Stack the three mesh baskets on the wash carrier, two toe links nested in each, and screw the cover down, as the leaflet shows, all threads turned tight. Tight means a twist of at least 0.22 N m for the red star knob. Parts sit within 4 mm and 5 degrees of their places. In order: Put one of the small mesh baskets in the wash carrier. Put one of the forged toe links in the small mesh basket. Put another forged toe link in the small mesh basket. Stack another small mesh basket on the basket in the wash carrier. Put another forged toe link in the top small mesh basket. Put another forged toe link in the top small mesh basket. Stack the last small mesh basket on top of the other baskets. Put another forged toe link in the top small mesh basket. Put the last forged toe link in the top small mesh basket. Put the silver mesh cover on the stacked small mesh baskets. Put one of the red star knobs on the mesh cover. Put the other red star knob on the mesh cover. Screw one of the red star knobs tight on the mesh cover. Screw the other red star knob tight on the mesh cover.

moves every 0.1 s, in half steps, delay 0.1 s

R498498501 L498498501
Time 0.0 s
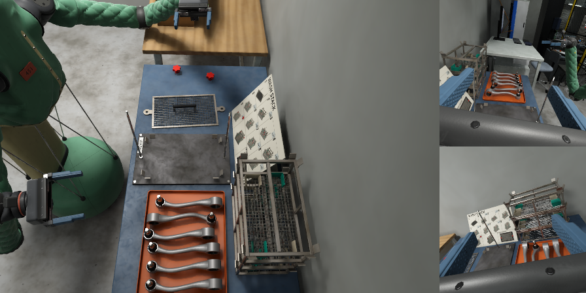C558 R424700335597507524523513404110e317808334 L489687498498507400400509503110e415763615

B500497501
B499489505
B498478509
B497467513
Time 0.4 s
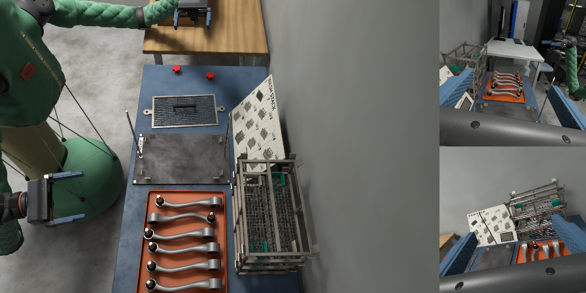C558 R425699334596507525524512404110e317808332 L489688498499507400400509502110e414763613

B497459517
B497451520
B496445522
L498498502 B496441524
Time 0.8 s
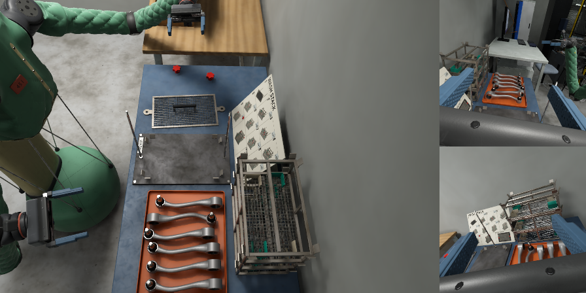C558 R429700321595507530529513405110e321808316 L484688488504507400400509497110e405763602

B496440525
B496440524
B496444522
B496449521
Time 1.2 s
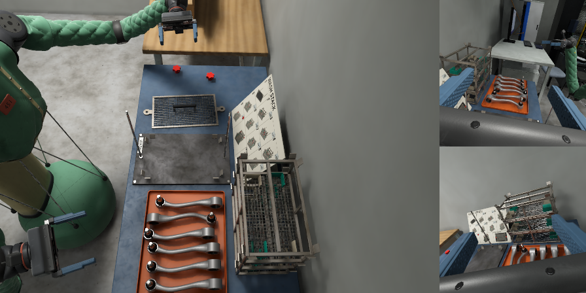C558 R437700303592507538537513408110e331808287 L478687474512507401401509489110e388763579

R497494506 B497455518
B497465514
B498475510
B499486506
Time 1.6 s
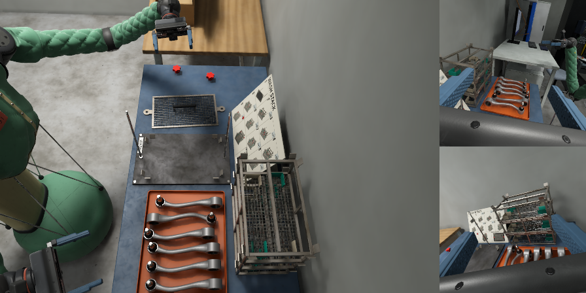C558 R441700294590507542541513410110e336808273 L475687466516507402402509484110e380763567

hold
hold
hold
hold
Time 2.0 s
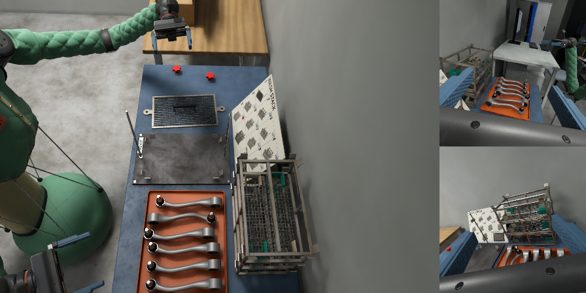C558 R442699294590507543541513410110e337808272 L474688467517507402402509484110e379763566

hold
hold
hold
hold
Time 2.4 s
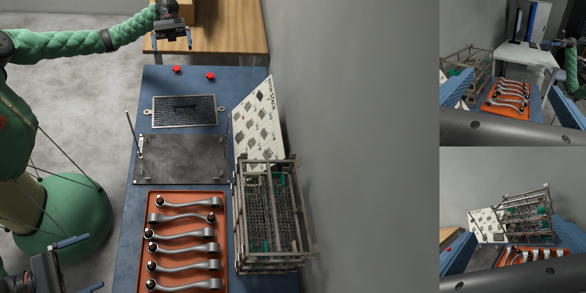C558 R442700293590507542541513410110e337808272 L474687466517507402402509484110e379763566

hold
R500498502
R504498502500498500500
R508500502
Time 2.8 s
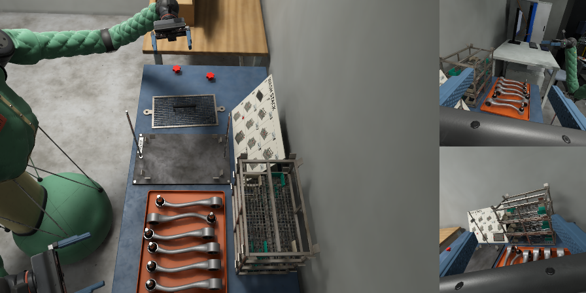C558 R442700294590507543542513410110e337808272 L474687466517507402402509484110e379763566

R512500503500496500500e518500503
R516502507500494502500e524500505
R523502509500494502500e526498504
R527502510500494502500e528496504
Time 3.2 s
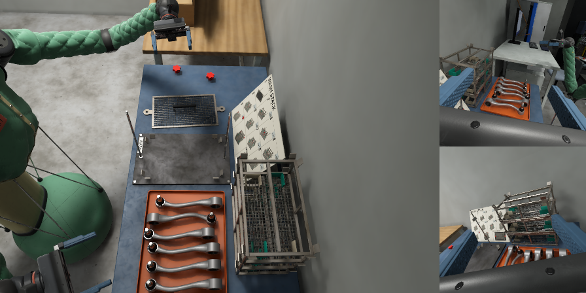C558 R446701295589508546545513411110e340808272 L474687466517507402402509484110e379763566

R531504512500492502500e534496506
R535506514498490502500e538496506
R539506518498490502500e540494506
R543506521498490502500e545492507
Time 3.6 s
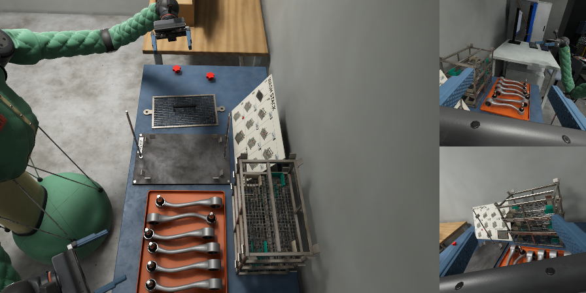C558 R454702297585510551550514414110e346807273 L474688466517507402402509484110e379763566

R548506523498488504500e549490509
R552506527498486504500e553488509
R554506531498484502500e555488509
R556508537496484502500e557486511
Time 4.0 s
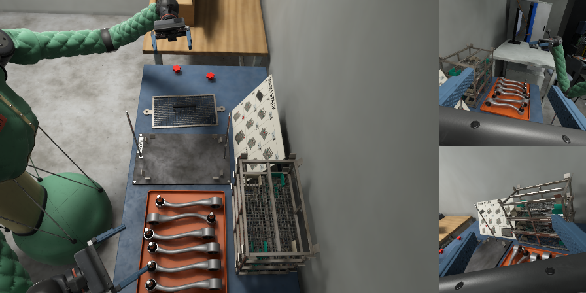C558 R465704303580513559558514420110e356805275 L474688466517507402402509484110e379763566

R559508540494484504500e559484510
R561506544494482504500e563480512
R563506550494482502500e565478514
R563506554494482502500e565476514
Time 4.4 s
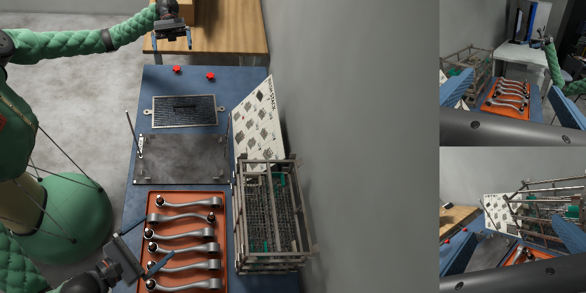C558 R479706312571517569568513427110e368802277 L474688466517507402402509484110e379763566

R564506558492480502500e567472514
R566504562492478502500e571468514
R564504564490478503500e571466516
R562506566490480503500
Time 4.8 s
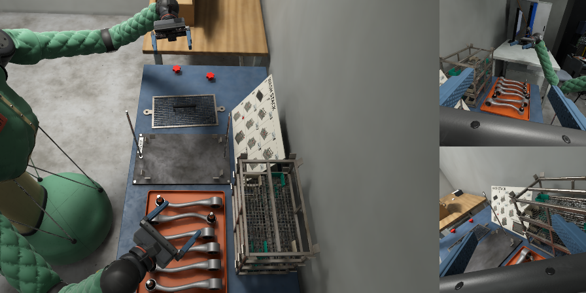C558 R494709325559522578578511438110e382796280 L475688466517507402402509484110e379763566

R562506570488480503500 L496496500
R559506573488478503500
R557504573488478503500e569452516
R555504573486478501500e567448514
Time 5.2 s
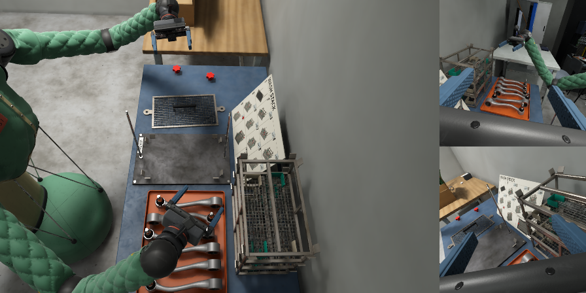C558 R507711341545530584587508451110e397787283 L474688466517507402402509484110e379763566

R552504569484478501500e565444516
R550506569484480501500e565442518
R548506565484480501500e563440518
R546506561484480501500e561438518
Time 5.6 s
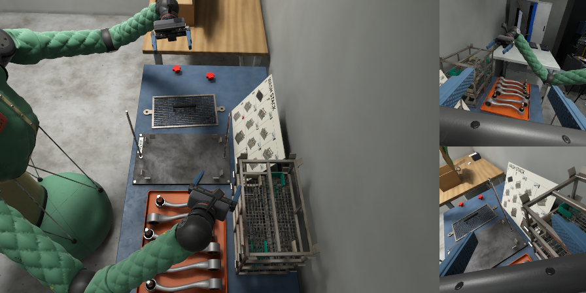C558 R519713356530541586594504465110e410775286 L474688466517507402402509484110e379763567

R544504557484482501500e559434518
R541506552482482501500e555432519
R539506546482484501500e553430519
R537504540482484501500e551428519
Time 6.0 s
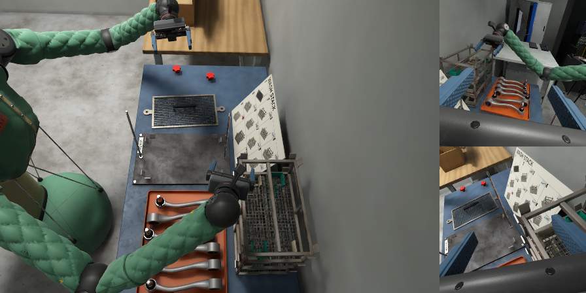C558 R529715368517552584598501479110e422762288 L474688466517507402402509484110e379763567

R536504530482486501500e547430521
R536502524482486499500e545428521
R533502518482486499500e541426519
R533500510480488501500e537426520
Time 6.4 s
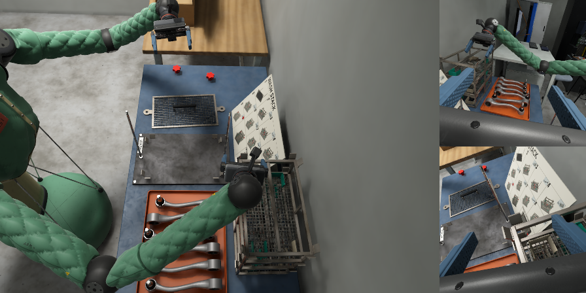C558 R538716375507563577600500491110e431747291 L474688467517507402402509484110e379763567

R530498502482492501500e535428520
R530496494482492499500e533428520
R529492486482492499500e529428520
R529490482482492501500e527424522
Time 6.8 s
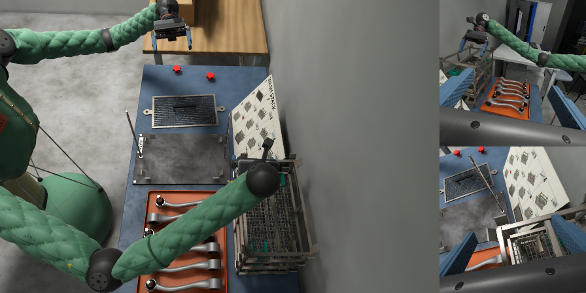C558 R545717376501573568600500498110e437731292 L474688467517507402402509484110e379763567

R527488476484494501500e523430523
R524484470484496499500e521432521
R522482467484496499500e519436523
R520480463486496499500e517440523
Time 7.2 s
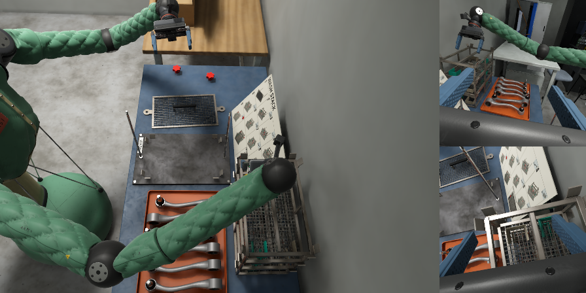C558 R551715371498581559600500503110e441716294 L474688467517507402402509484110e379763567

R520478461488498499500e515438521
R517474457488500499500e513442521
R515472455488500499500e514446525 Le506502494
R513474457488500501500e514448527 Le508504494
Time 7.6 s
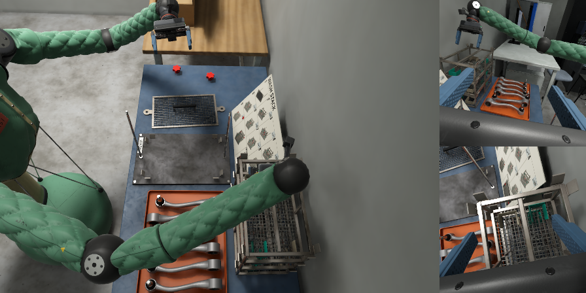C558 R556710362497586551600501504110e442703294 L474687467517507402402509484110e379763567

R511472457490500501500e510452527
R510470459490500499500e510456527
R507470457490500499500e510456527
R506472460492500498500e512462529
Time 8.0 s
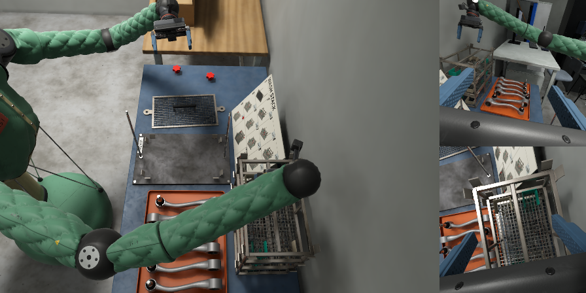C558 R559705353497590544600501505110e443693295 L474688467517507402402509484110e379763567

R504472464494502498500e510470527
R502476468494502498500e510472527
R500478472e512474527
R501480476496500500500e508478532
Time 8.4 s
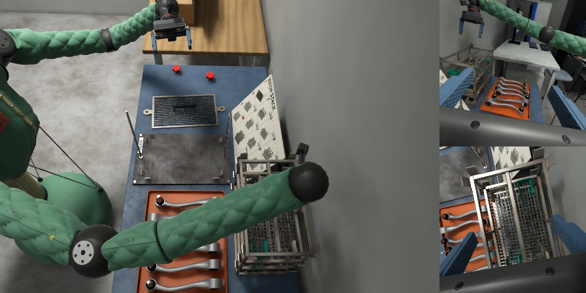C558 R560700345498592540600500504110e442685295 L474688466517507402402509484110e379763567

R499482478496502500500e514482533
R499484482e510488531
R497488488498500498500e512490527
R498492492
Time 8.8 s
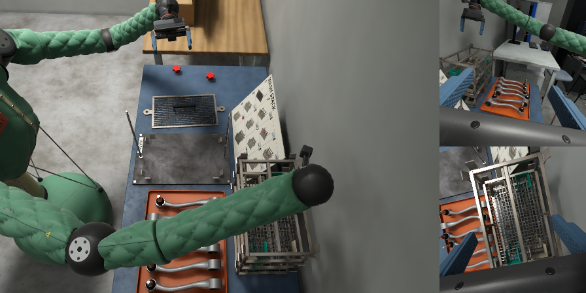C558 R561697341498592538600501503110e442681295 L474688466517507402402509484110e379763567

hold
hold
hold
hold
R496522502500500500460
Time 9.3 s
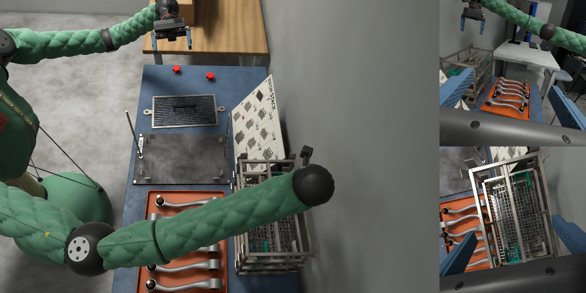C558 R561696341499593537600500503110e441680295 L474688466517507402402509484110e379763567

R494550504500500500460
R496576504500500500460
R496588504500500500460
R496598506500500500460
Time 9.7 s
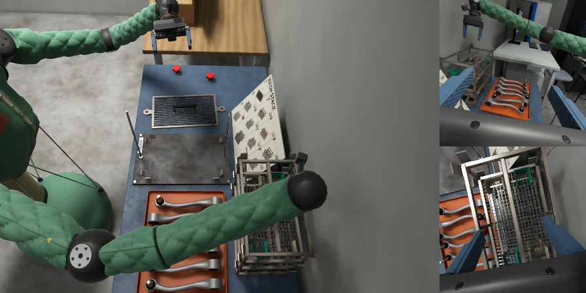C558 R561709342499593537600500503074e441686292 L474687467517507402402509484110e379763567

R496592508
R495580508
R494562506
R496548504
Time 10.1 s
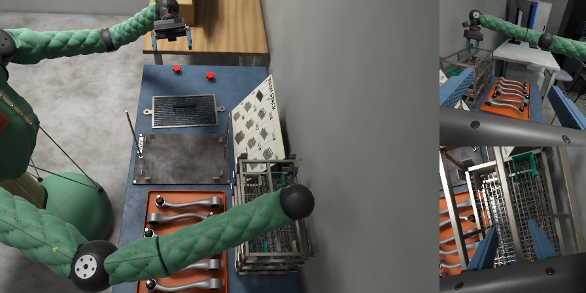C558 R561728343499593537600500503045e440696289 L474688466517507402402509484110e379763567

R496534506
R498518504
R498504502
hold
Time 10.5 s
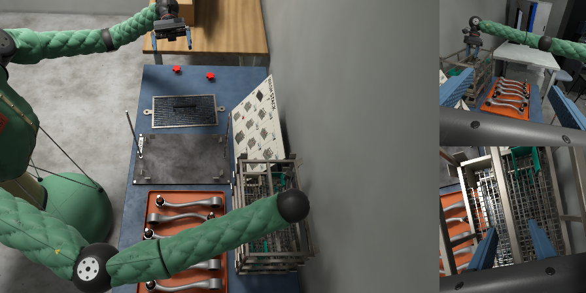C558 R561735344499593537600500503045e440701288 L474688466517507402402509484110e379763567

R496496500500502500460
R496496498500502500460
R498496498500500500462
hold
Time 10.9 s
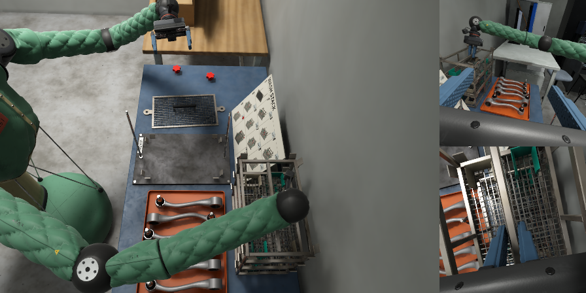C558 R561735344499593537600500502012e440701288 L474688466517507402402509484110e379763567

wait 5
R496496500
R494494498
R494492498
hold
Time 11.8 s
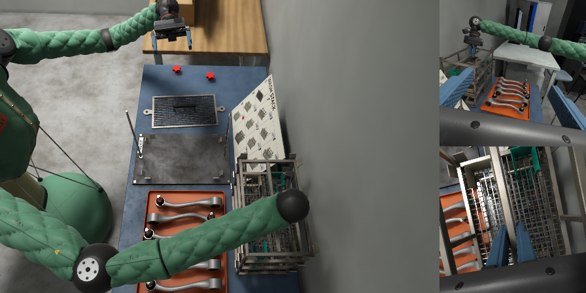C558 R560735344499593537600500503012e439701288 L474688466517507402402509484110e379763567

hold
R496468498 L498512504502492504460
R496440498 L498532508504484508460
R492408502502502498500 L497548512507478512460
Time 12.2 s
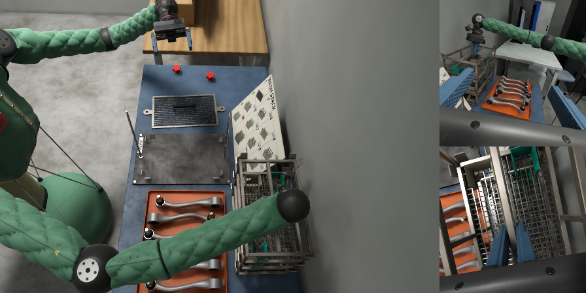C558 R560731344498593537600501503012e440698288 L475691467522509403403506479110e375762570

R484392505502506498500 L497556518509472513500
R461404512500520498500 L497562518511468515500
R437428522500534500500 L499570520511466515500
R417460525502546500500 L501570518511466515460
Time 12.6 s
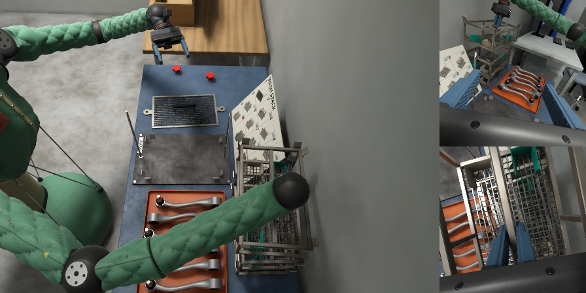C558 R555714346504593536600499491012e437692284 L475703470539518410408499460081e365759577

R410486530502550500500 L501568518511468517474
R404500532502554502500e456510437 L501570520511466517500e465482524
R402500534502552502500e459504448 L499570520509466515500e473488516
R402498532502552502500e467502460 L499570520509468515500
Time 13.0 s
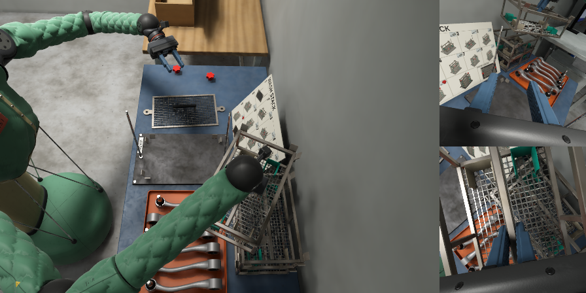C558 R535712353518593532588500452012e426693266 L476719474557530424422492438045e353753586

R404498532502552502500e470500466 L499568522511468517500
R404500532502550500500e474496472 L497568522511468517500
R402502532500550500500e481496481 L497570522511466517500e497522490
R402502532500550502500e489496491 L495568522511466515500e503534486
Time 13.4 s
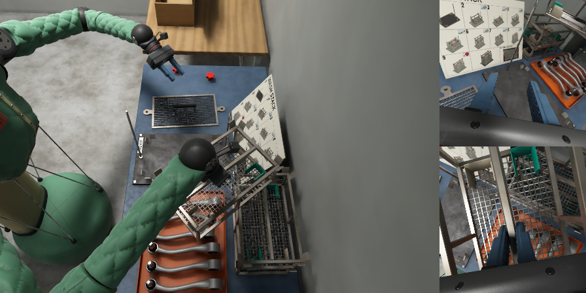C558 R515714360531593523561499420012e417692256 L476734479569543442440488421045e347751589

R400504534502552502500e496498496 L495572522511466517500
R402498538502552500500e502492502 L497568522511466517500
R406500542500548500500e515490515 L495568520511468517500
R422502561500538502500e534492534 L493568522511468515500
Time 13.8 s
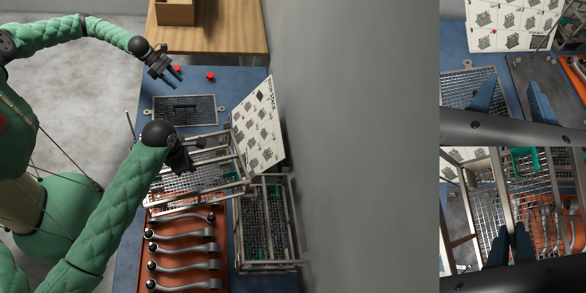C558 R494716367537593508523500403012e414690253 L475750484575556464464489408045e346757587

R439502580502528502500e551496555 L493570522511466515500
R462502595502516500500e563498572 L493570522511466517500
R482502601500506500500e565496578 L493568522511468517500
R491502607e568496590 L491564519509470515500
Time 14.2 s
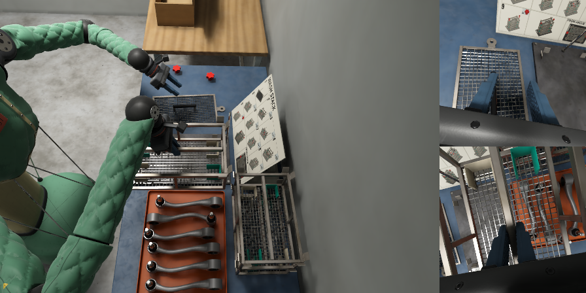C558 R483718387537593501502500400012e426688268 L474768490572568490492494401045e349766581

R492504605e561500586 L491556517509472513500
R492520597e553508581 L491542513509478511500
R491540589 L493528508507484510500
R494564570 L496514502502490504500
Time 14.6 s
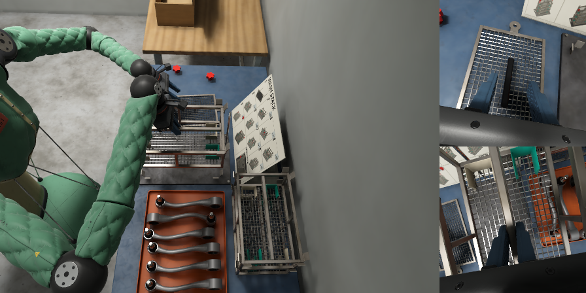C558 R482725409537593501502500400012e438689286 L473778493567574505509500400045e351771577

R497578550
R496590536
R496592530e516554533 L498494498e506504494
R494594528500500500500e514554531 Le506502494
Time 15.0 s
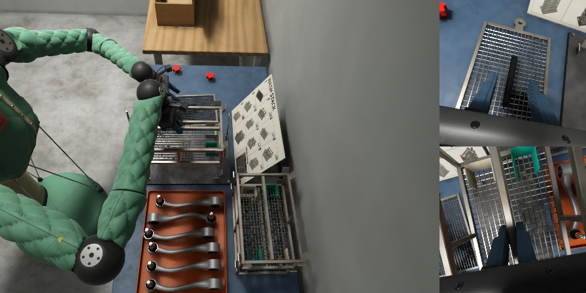C558 R482744419537593501503500400012e442699294 L473779493566575506510499401045e352772576

R496592526e512552529
R495590522e510554529
R497582516e505554522
R496564508e503542516
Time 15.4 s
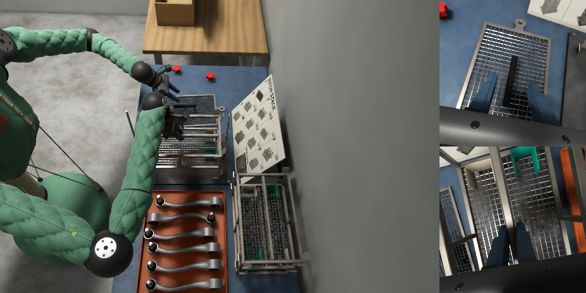C558 R482765425538593501503500400012e444710299 L473779493566575506510499401045e351771576

R496542502e503526514
R496518498e500518504
Re500510502
hold
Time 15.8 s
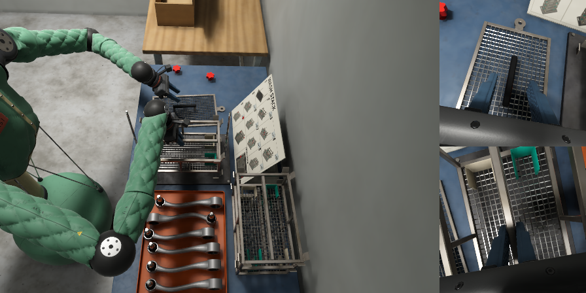C558 R482772425537593501503500400012e444713300 L473779493566574506510499401045e351771576

hold
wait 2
R498492496
L498494496
hold
